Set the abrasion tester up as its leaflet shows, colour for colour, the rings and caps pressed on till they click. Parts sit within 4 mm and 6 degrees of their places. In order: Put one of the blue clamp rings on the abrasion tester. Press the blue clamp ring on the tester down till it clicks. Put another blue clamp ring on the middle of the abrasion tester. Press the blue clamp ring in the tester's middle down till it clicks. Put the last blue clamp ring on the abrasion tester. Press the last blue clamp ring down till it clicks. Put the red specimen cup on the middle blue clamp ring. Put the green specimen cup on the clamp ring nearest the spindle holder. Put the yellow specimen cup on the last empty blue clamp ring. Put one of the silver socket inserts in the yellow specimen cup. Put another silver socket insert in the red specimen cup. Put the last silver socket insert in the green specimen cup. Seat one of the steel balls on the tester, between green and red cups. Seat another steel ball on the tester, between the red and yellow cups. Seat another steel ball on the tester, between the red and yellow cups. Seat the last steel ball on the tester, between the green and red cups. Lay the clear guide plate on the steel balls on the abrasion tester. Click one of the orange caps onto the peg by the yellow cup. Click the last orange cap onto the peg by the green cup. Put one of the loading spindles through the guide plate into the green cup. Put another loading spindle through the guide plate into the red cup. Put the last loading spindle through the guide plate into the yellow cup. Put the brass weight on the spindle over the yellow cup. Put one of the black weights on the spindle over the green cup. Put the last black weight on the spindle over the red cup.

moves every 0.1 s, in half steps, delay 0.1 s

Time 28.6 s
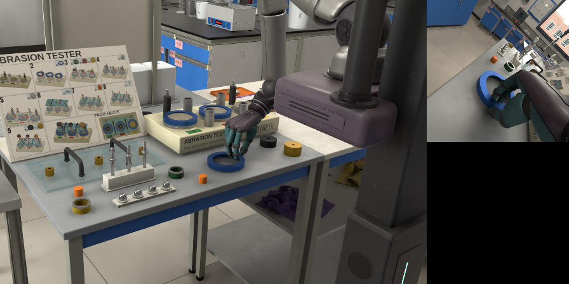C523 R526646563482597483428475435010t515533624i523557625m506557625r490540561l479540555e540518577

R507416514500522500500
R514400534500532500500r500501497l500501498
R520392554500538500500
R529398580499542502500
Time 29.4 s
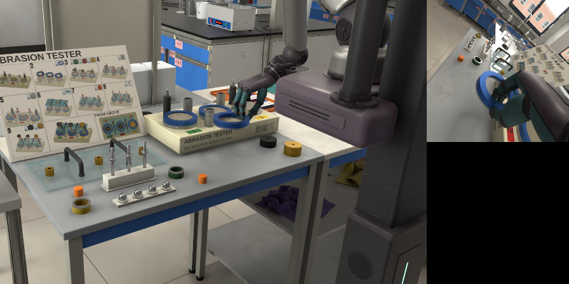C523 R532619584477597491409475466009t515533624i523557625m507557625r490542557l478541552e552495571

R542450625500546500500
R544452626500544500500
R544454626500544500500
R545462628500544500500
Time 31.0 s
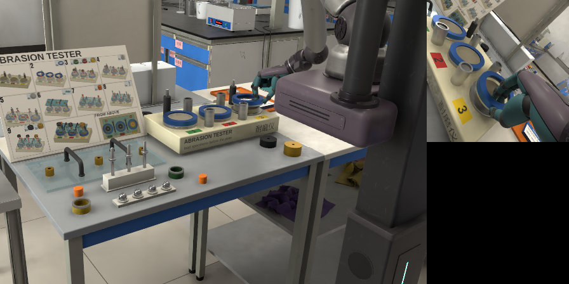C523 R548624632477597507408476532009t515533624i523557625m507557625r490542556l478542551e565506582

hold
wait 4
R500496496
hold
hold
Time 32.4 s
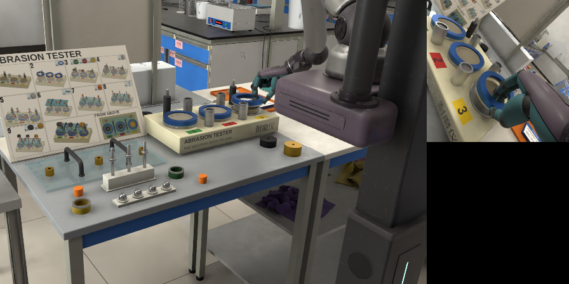C523 R548624632476597510409474532009t515533624i523557625m507557625r490542556l478542551e565506582

R501512498
R501514498
R501514498
R501512498
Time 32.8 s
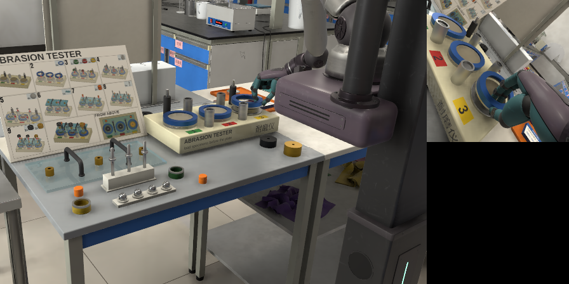C523 R548626632475596511409473532009t515533624i523557625m507557625r490542556l478542551e566508583

R501510498
R502508496
hold
hold
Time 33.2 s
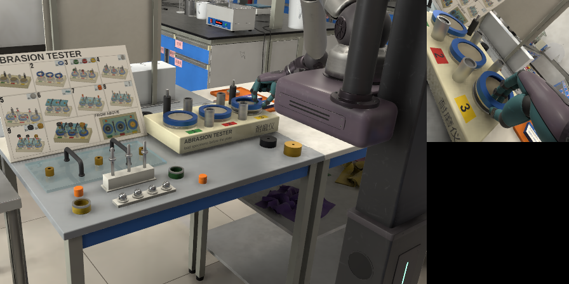C523 R548628632475596511409473532009t515533624i523557625m507557625r490542556l478542551e566510584

Rt501518494i499491497r500501500
hold
hold
R498498499t501509497i499495498m499495498
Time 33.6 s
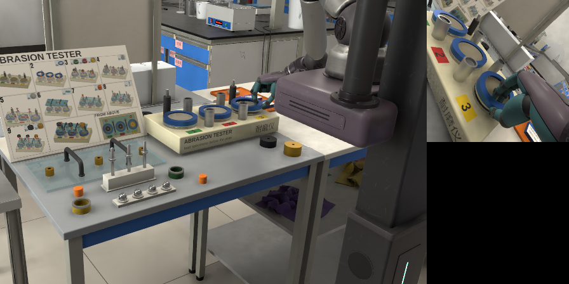C523 R548628632475596511409473532010t515533624i524557625m507558625r490543556l478542551e566510584

R498496499t501500500i499500500m500499500r500499500
R496492498500500496500t500498500i499502500m500502500
R496488500498500490500t500496500i500504500m500504500
R488478502492498479500t500490500i501513499m500512499r500499502l500499501
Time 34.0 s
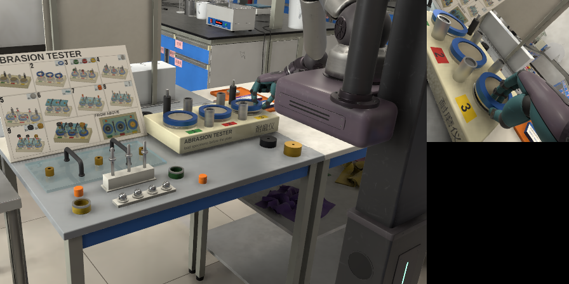C523 R547628632476596511409474532014t515530624i524559626m506559626r490542556l478542551e565509583

R478472506487498470500t500477500i500524500m500523500r500497503l501497503
R462470512485500463500t500473500i500529500m500528500r500499506l501498506
R449478517485500463500t500482500l501498505
R446490520490500472500r500500503l500500502
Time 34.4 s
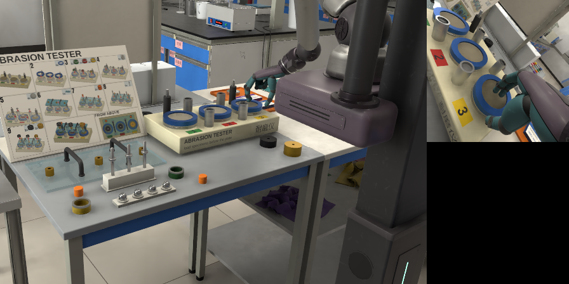C523 R544624633490599504406490532065t515506624i524586626m506585626r490540561l479540555e555504578

R452504516r500500502l500500502
R467514510r500500502
R485522504r500500502
R494524499r500500502l500500502
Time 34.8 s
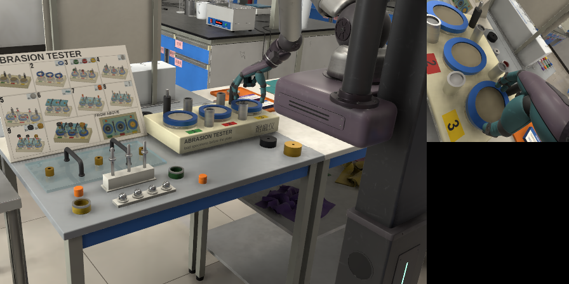C523 R538625636500600500405500532074t515502624i524591625m506591625r490540564l478539558e549506577

R498524499r500500502
R501524498
R503528499t500501500
R503530497m500502501
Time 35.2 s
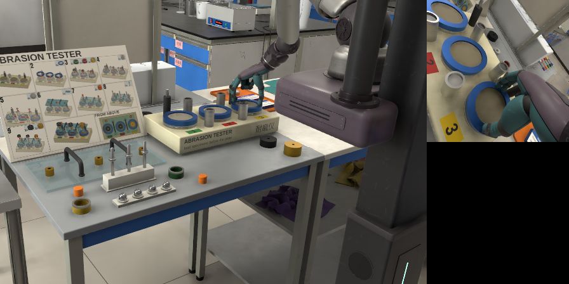C523 R537627636499600501405499532074t515501624i524591625m507590625r490540566l478539559e549507577

R503528497t500503500
Ri499501500m499504501
hold
Rt499504501i499501500
Rm499505502
R503526497t500509500i499495500m499497501
R503514497t500510501i500496501m500497501
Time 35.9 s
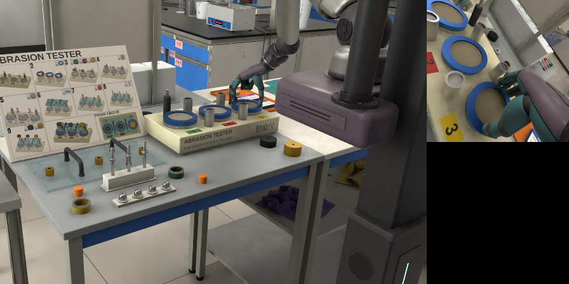C523 R537627636499600501405499532074t515500624i524590625m506589625r490540566l478539559e549508578

R503500497t500518500i499492500m500493500r500500497l501500498
R503480497498502499500t501526499i499489500m500489499
R501458498498506499500t501524499r500500497l501501497
R490426502500512500500t501516498i500491499m500493499r500500497
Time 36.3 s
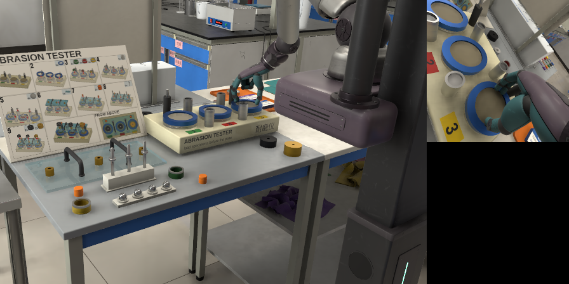C523 R537625636500600500406500533043t516522624i523581625m506579624r490540563l479540557e549506576

R479404508500518500500t499486501i501505500m500506502r500500502l500500502
R455406520500522500500t499483501r500500502l500499503
R452434521500518500500
Rm500502500r500500502
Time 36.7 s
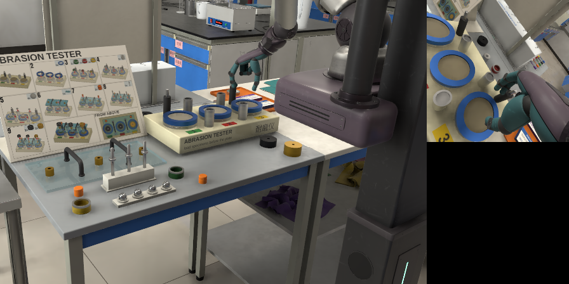C523 R533613638500600500409500541058t515511624i524584625m506584626r490540564l479539559e547499571

hold
hold
hold
hold
R487490505500504500500
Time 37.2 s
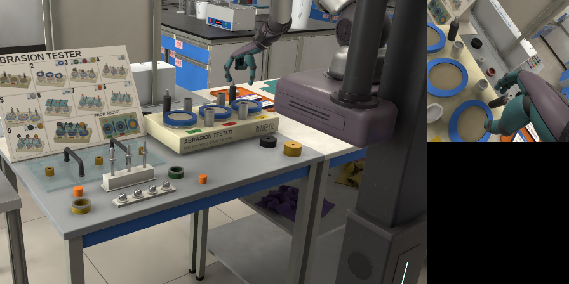C523 R530610639500600500410500544062t515509624i524585625m506585626r490540566l479539559e545497569

R467482516500510500500
R434486532500518500500
R406500547500524500500
R386518553500528500500
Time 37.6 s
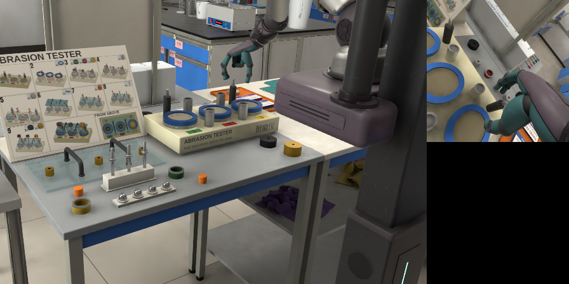C523 R526609641500600500412500548062t515509624i524585625m506585626r490540566l479539559e543497568

R377530558502530501500
R377542558502530501500
R378552556502530501500
R386566551502530501500
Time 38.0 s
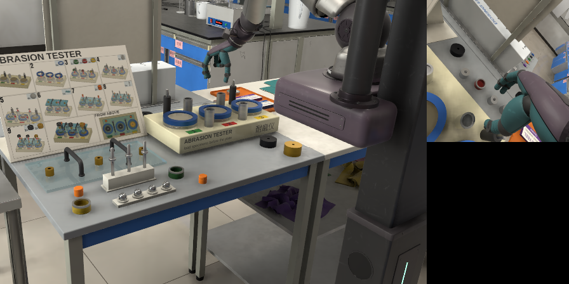C523 R505613651500600499422501562062t515509624i524585625m506585625r490540566l479539559e531510568

R397580547502530501500
R419590537502528501500
R441594527502526501500
R463588515502522501500
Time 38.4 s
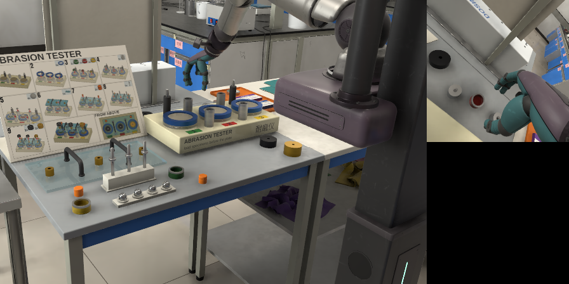C523 R490625659500600499432501573062t515509624i524585625m506585625r490540566l479539559e524528568

R479576508502516501500
R492552503502510501500
R499528502502506501500
hold
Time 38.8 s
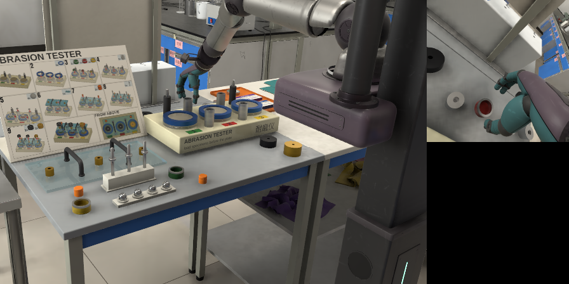C523 R486636661500600500439500579062t515509624i524585625m506585625r490540566l479539559e522538568

hold
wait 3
R504498500
hold
hold
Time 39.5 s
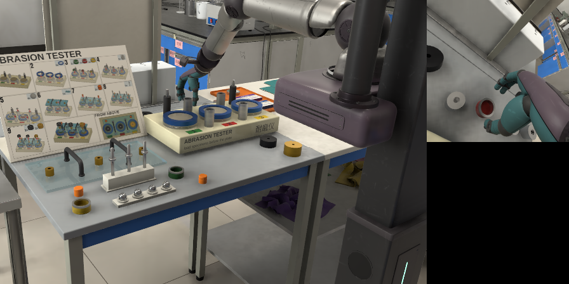C523 R486637661500600500439500579062t515509624i524585625m506585625r490540566l479539559e522538568

R505514498t500506500i500495500m500495500
R505532498
R503544497t500506500i500495500m500495500
R503546497t500504500i500495500m500495500
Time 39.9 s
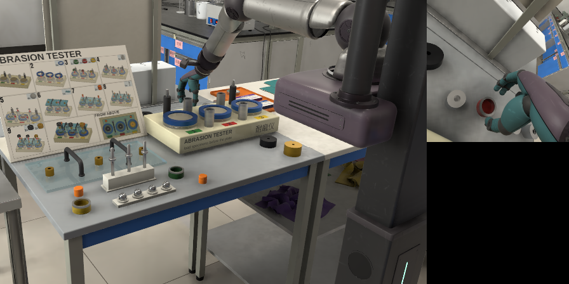C523 R487641661500600500439500579052t515514624i524581625m506581626r490540566l479539559e523541569

R503536497t500504500i500495500m500495500
R503528497i500495500m500495500
R503516499t500504500i500495500m500495500
Rt500504500i500495500m500495500
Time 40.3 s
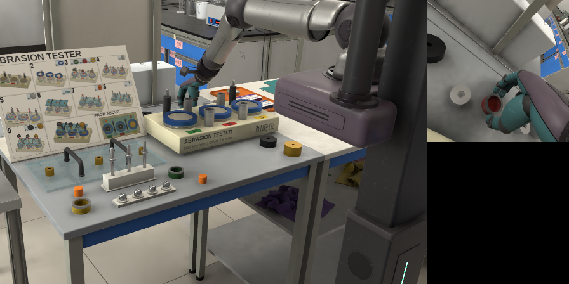C523 R487646661500600500439500579041t515518624i524574625m506574626r490540566l479539559e523545569

R503502499t500504500i500495500m500494500
Rt499500500i499500500m500494500
Rt500502500i500499500m500499500
Rt501508499i500497500m500498499r500500499l500500499
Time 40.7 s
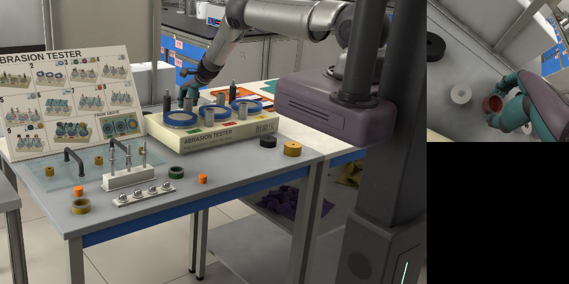C523 R487647661500600500439500580038t515518624i523572625m506570626r490540566l479539559e524545570

Rt501510498i500496499m500498498r500500497l500500497
Rt501508499
R501496498t500508499i499496499m500496499r500500497
R501482498500498500500t501509499i499495499m500495499r500500497l501501498
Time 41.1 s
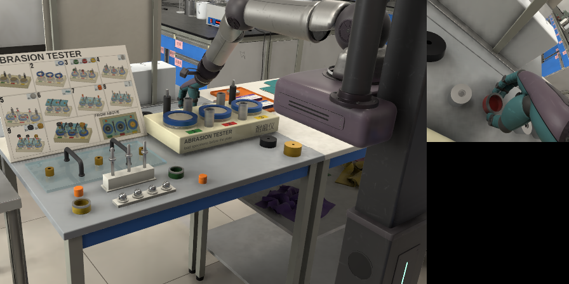C523 R487647661500600500439500580036t515520624i524572625m506571625r490540563l479539557e524545570

R503464497500496500500l501501498
R507440490500488500500t501511498i499493499m500494498r500500497l501501498
R513422480500480500500r500500497l500500498e508416501
R524408460500472500500
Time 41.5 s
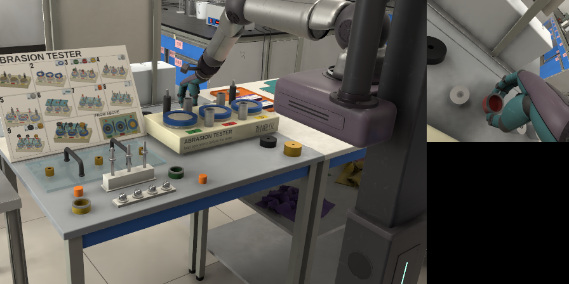C523 R487640660500600500436500576035t515521624i524571625m506570625r491540559l479540554e523538569

R536406437500468500500m500495499r499501498l500500498
R547418411500464500500t501512498l500501498
R554434395500462500500t501513498i499493499m500494499r500501498
R561448385498460499500t501515497i499492499m500493498r500501499
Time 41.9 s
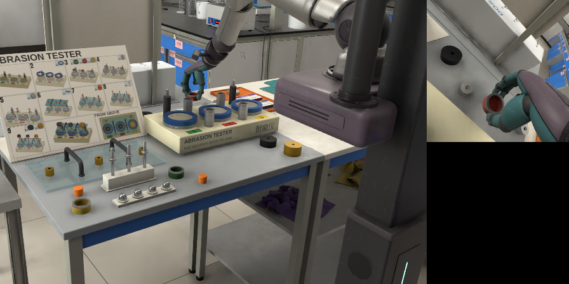C523 R493627649500600501423500564035t515521624i524572625m506570626r490541557l479541552e527517567

R565458380498460499500r500501499l500501499
R566462378498462499500i499492498r500502499
R565468380497462501500
R562478387497464501500
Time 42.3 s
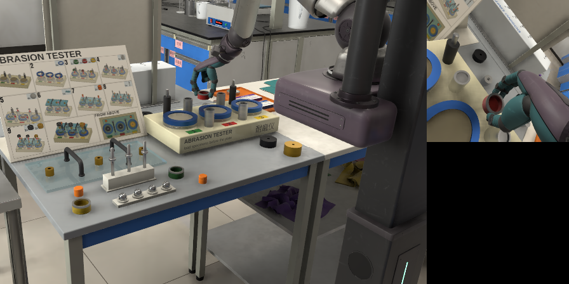C523 R501621633500600501413500549035t515521624i524571626m506570626r490542556l478542551e531505565

R554494399497466501500
R541516424498472499500
R528536451498478499500
R516544474
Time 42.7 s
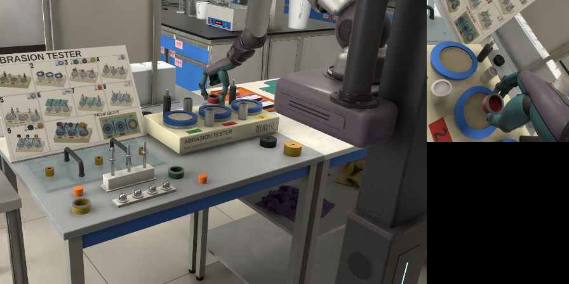C523 R509622618500600501405500532035t515521624i524571625m506570626r490543556l478542551e536497563

R510540487
R505524493
R503512497500498500500
hold
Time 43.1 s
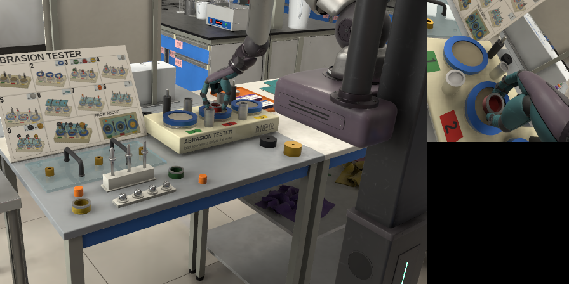C523 R510627616500600500404500529035t515521624i524571625m506570625r490543556l478542551e535500565

hold
R503500499
hold
hold
R502500501
hold
R501502503
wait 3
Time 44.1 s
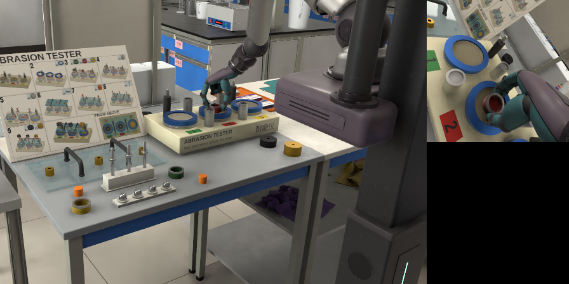C523 R510627616500600500404500529035t515521624i524571625m506570625r490543556l478542551e535501565

Rt501511498i499494499m500495499
R503504499t500504500i500498500m500498500
Rt500499500i500501500m500501500
R503500499t500497500i500503500m500503500
R503482499500498500500t500495500i500505500m500505500
R502456496500494500500t500487500i500514500m500516500r500498504l500498504
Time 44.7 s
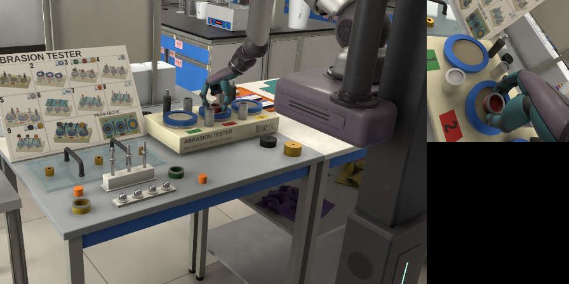C523 R510627617501600500404501529041t515517625i524574625m506573626r490543556l478542551e535501565

R497428481502482501500t500490500i500511500m500513500r500499504l500499503
R491414461500470500500t500494500r500498507l501498506
R480426430500458500500l500500503
R470448402500452500500r499500503l500500503
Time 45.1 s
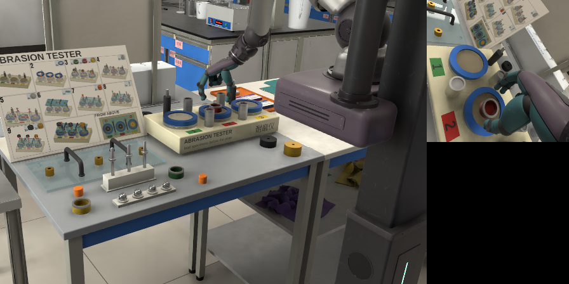C523 R509617614500600501402500519063t515508625i524585626m506586626r490541562l479540556e536495562

R464480382500450500500r500500502l500500502
R460502372499448502500r500500502
R460518370497448501500
R461526368498448499500r500500501l500500501
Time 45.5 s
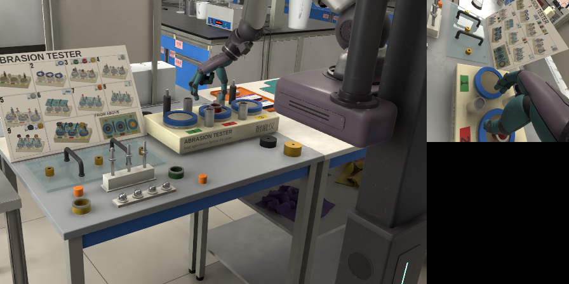C523 R503614596500600501400500493063t515508625i524585625m506586626r490541565l478540558e535489555

R461528368498448499500r500500501
R459528367500448500500
R459528367499448502500l501499501
R459528367499448502500
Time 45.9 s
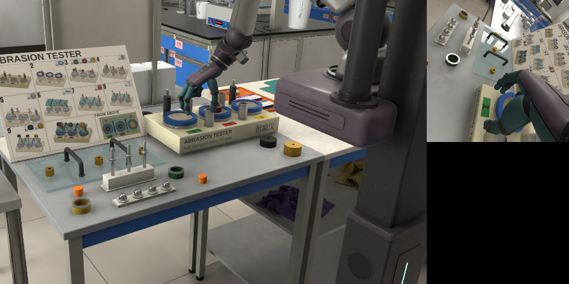C523 R496618576500600501406500466063t515508625i524585625m506586626r490541566l478540559e531488550

R460528370500448500500
R461528368500448500500
R462532370500448500500
R463536373498450499500
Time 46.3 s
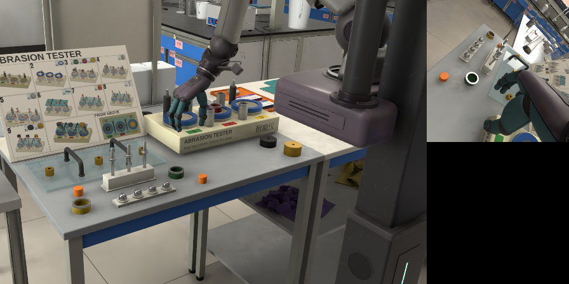C523 R489623553500600501421500438063t515508625i524585625m506586626r490540566l479539560e524491543

R467546385498452499500
R473556406500456500500
R483564434499462502500
R491562461499470502500
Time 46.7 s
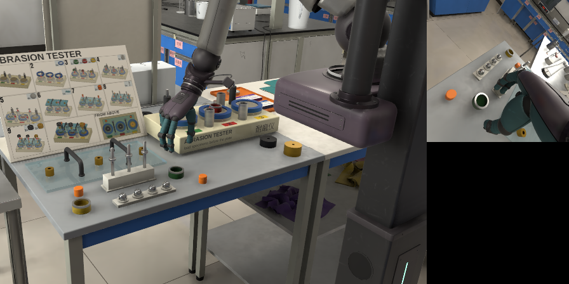C523 R483632538500600501439501421063t515508625i524585625m506586626r490540566l479539560e516497539

R496546479499480502500
hold
hold
R503502499
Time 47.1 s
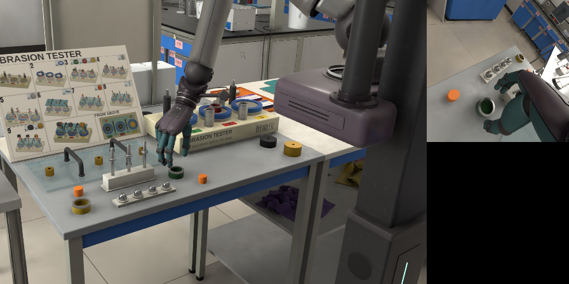C523 R483637535500600500446500416063t515508625i524585625m506586626r490540566l479539560e513502539

hold
hold
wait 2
R503514499t500504500i500495500m500495500
R503530499
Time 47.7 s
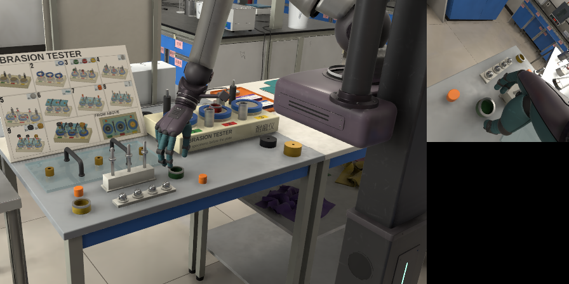C523 R483638535500600500446500416061t515508625i524584625m506585626r490540566l479539560e513503539

R504544500i500495500m500495500
R504546500t500503500i500495500m500495500
R504538500t500504500i500495500m500495500
R503528499500500500500i500495500m500494500
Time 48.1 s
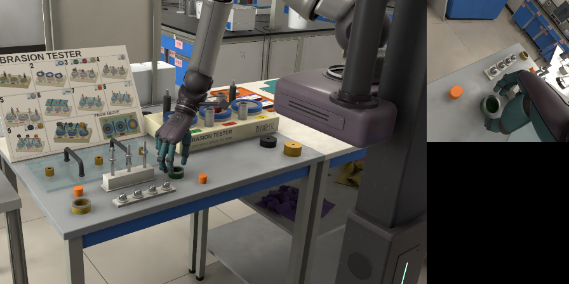C523 R483645535500600500446500416049t515513625i524577626m506578626r490540566l479539560e511509541

Rt500504500i500495500m500494500
Rt500504500i500494500m500494500
Rt500505500i500494500m500494500
Rt500505500i500494500m500494500
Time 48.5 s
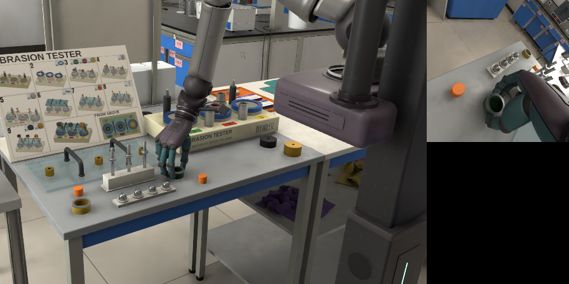C523 R483647535500600500446500416038t515517625i524571626m506570626r490540566l479539560e510511542

Rt500501500i500499500m500494500
Rt500506499i499497499m500498499l500500499
Rt500512498i499495499m500496498r500500497l500500498
Rt501515497i499494498m500496497l501500497
R503496499m500495498r500500497
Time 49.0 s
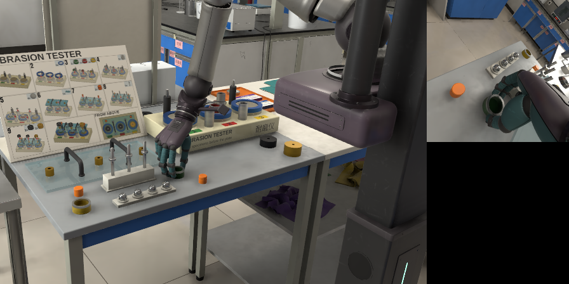C523 R483647535500600500446500416035t515519625i524569626m506569626r490540565l479539558e510511542

R503482499500502500500t501515497i499492498m500492497r500500497l501501497
R504464502500506500500r500500497
R503440512500516500500r500500497l500500498
R503424529500526500500r500500497l500500498
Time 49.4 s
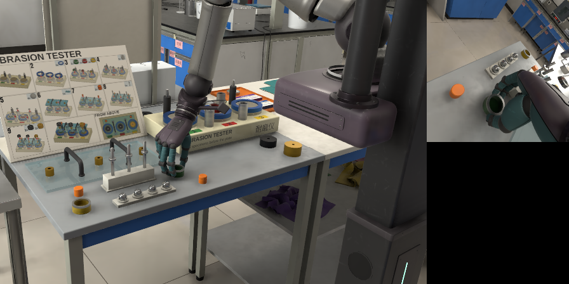C523 R483644535500600500445500417035t515519624i524569625m507569625r490540561l479540555e511507541

R501418557500536500500l500500498
R501424583500542500500t501516497i499491498r500501497l500501498
R501438605500546500500l500501498
R500450616500548500500
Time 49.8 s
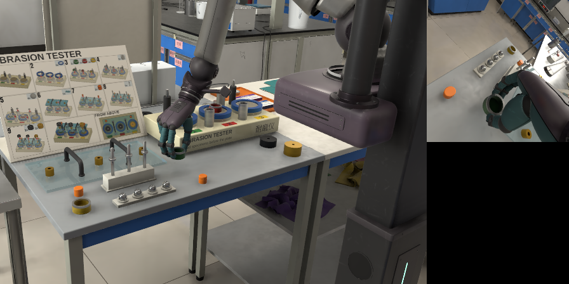C523 R483633542500600500432500426034t515519624i524569625m507569625r491540558l479540553e516499541

R499458624500548500500r499501499l500501499
R500462626500548500500
R499464628500548500500
R502464627500548500500m499492498r500501499
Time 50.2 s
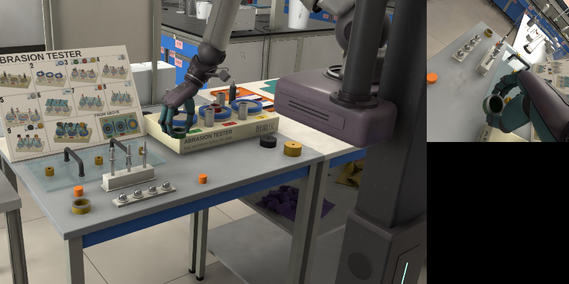C523 R482626563500600500414500449034t515519624i524569625m507569625r490542557l478541551e522495546

R501464629502548501500
R500466626502548501500
R500476622502546501500
R501488609500544500500
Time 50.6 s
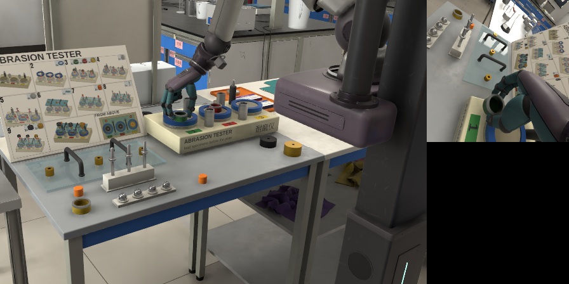C523 R482621580500600500405500469034t515519624i524569625m506568625r490542556l478541551e524495549

R503512584500538500500
R502532555500530500500
R503542529
R503538512502510501500
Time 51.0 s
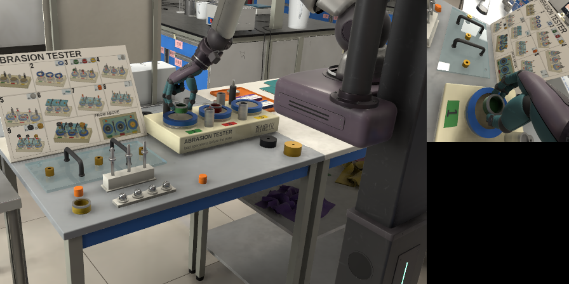C523 R482623595501600499400501491034t515519624i524569625m506568625r490542556l478541551e525500554

R502524505
R502512501
hold
hold
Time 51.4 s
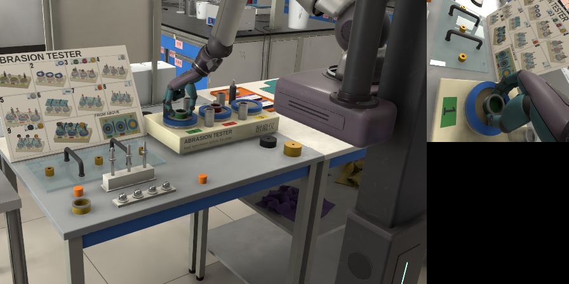C523 R482627597500600500400500494034t515519624i524569625m506568625r490542556l478541551e524502555

hold
R503502499t501508499i499496499m500496499
Rt500499500i500499500m500499500
Rt500498500i500502500m500502500
R504500500t500496500i500504500m500505500
R503482499t500491500i500513500m500514500r500499502l500499502
